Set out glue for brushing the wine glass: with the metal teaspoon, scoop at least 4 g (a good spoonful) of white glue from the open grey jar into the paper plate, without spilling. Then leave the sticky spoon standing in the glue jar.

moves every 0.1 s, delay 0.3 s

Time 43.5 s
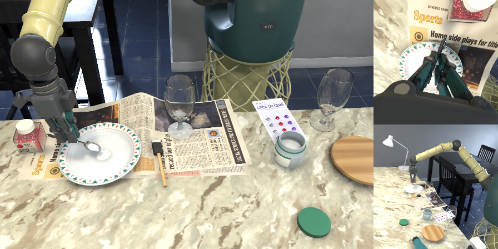C543 R428655407490599501508500600007e452544516

R513497499502500519500e557489476
R504499499501500513500
R498504500501500508500
hold
R505497500500500502500
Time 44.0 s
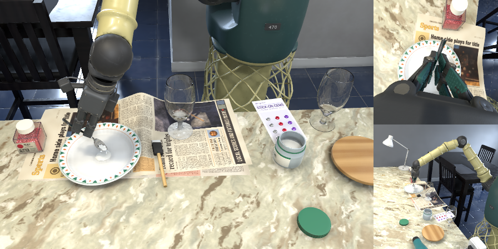C543 R437651407451587503508500600007e483535504

hold
hold
R499501500
hold
hold
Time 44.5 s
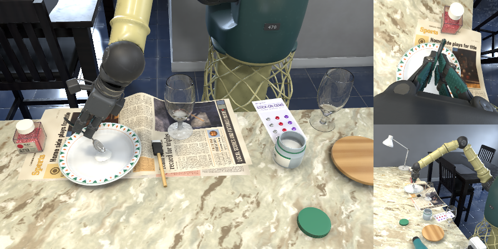C543 R437651406448585504508500600007e486535503

hold
R501499500
R502499500
hold
hold
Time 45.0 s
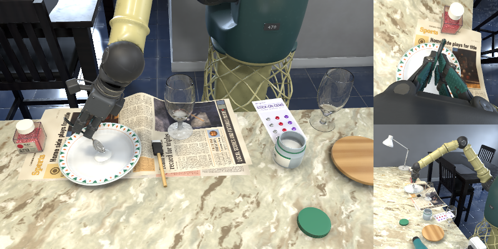C543 R437651406448585504508500600007e486534503

hold
hold
hold
hold
hold
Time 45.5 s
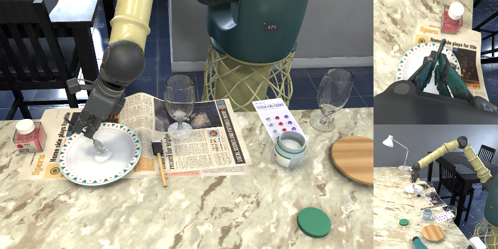C543 R438651406448585504508500600007e486534503

R497500499499500488500
R496499498498500477500
R500496496498499472500
R513491492498499472500
R530483487498499472500
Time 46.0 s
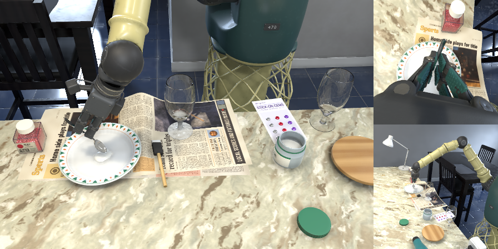C543 R437650406463593503508500600007e473536507

R543479485497499473500
R551480484498499478500
R555485483499499485500
R559492483499499492500
R563496486
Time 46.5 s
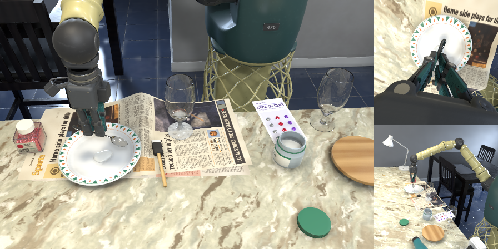C543 R454642399509600500506500600007e452546513

R566497491500499499500
R566498496
R564500501500499499500
R563499505500499500500
R564495510500499504500e536481498
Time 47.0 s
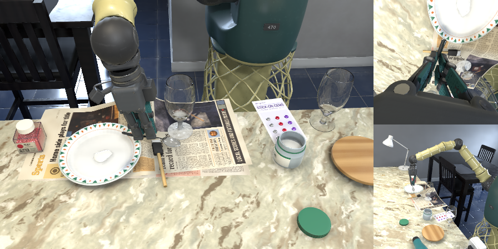C543 R487640393516599500504500600007e465543506

R567492513500499509500e547477499
R569489516500499515500e545483497
R570488517501499519500e539491493
R564491515501499520500e553490492
R558497513501499520500e572488494
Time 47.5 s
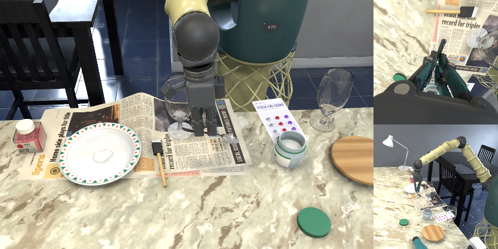C543 R523638399503600500503500600007e486533504

R552501511500500520500e579491496
R543503508500500520500e576498496
R532513504501500517500e564506492
R525524501501500513500
R519529499500500510500
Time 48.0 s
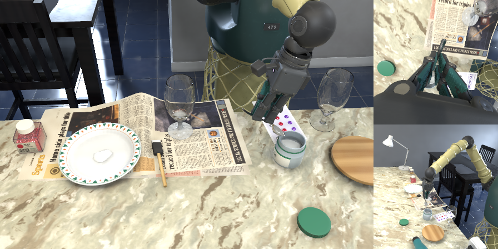C543 R551636405469595500501501600007e523529501

R515527499499500507500
R511522501500500505500
R507518501500499504500
R504513500
R502508500500500501500
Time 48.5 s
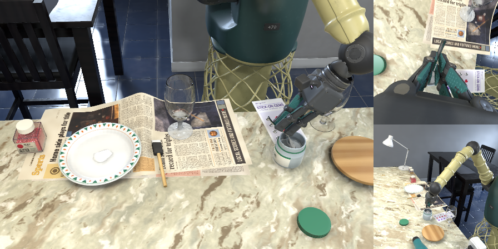C543 R562649406449586501502500600007e544536496

R500504500
hold
hold
R500499501
hold
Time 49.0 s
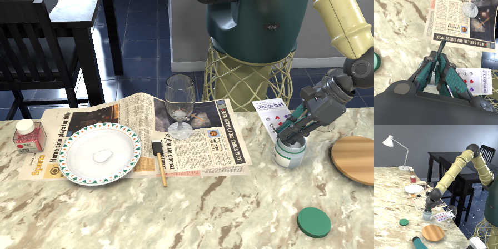C543 R564654406447585501501500600007e547538494

hold
R500500500
R499501500
hold
hold
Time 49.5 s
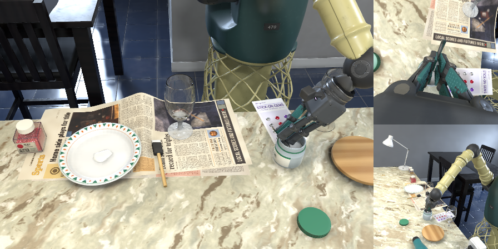C543 R564654406447585501501500600007e547538494

hold
R500499500500500500529
hold
hold
hold
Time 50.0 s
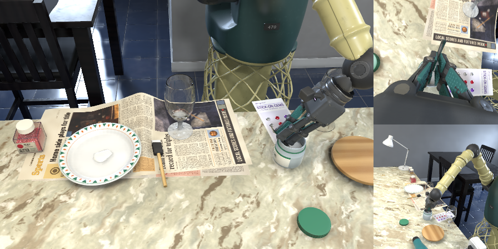C543 R563654406447585501501500600009e547538494

hold
hold
R501499500
R503496500
R506490501
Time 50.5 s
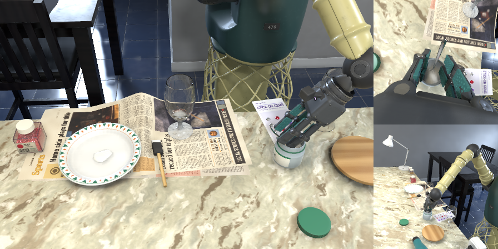C543 R563654406447585501501500600035e547538494

R510484501
R512476500
R512470500e500493508
R511464500e499491510
R509460500e500490511
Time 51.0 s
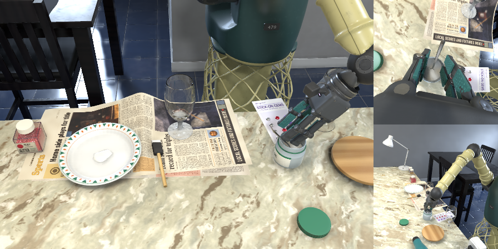C543 R567647406447585501501500600036e548536496

R508461500e500490511
R506467501e499492509
R504475500
R502481500
R501488500
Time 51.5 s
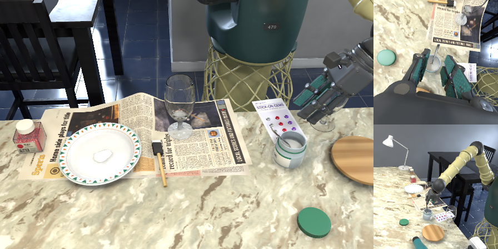C543 R572629406447585500501500600036e548531502

R501495500
hold
hold
hold
hold
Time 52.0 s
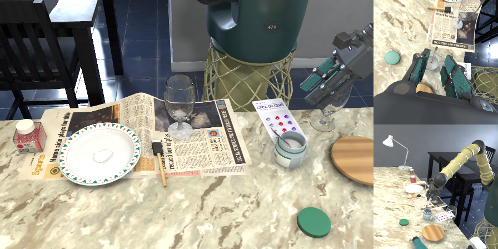C543 R573622406447585501501500600036e548530503

hold
hold
hold
hold
hold
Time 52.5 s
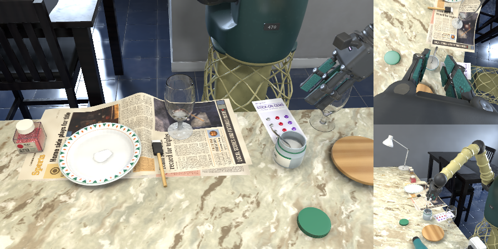C543 R573622405447585501501500600036e548530503

hold
hold
hold
hold
hold
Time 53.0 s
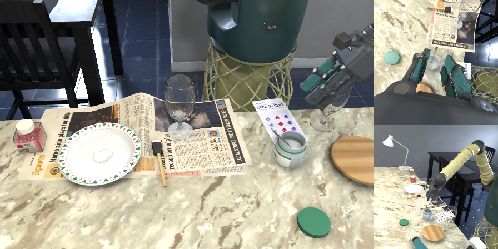C543 R573622406447585501501500600036e548530503

hold
hold
hold
hold
hold
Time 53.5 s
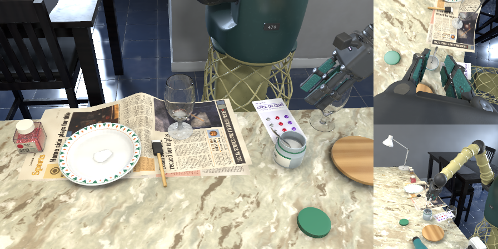C543 R573622406447585501501500600036e548530503

done
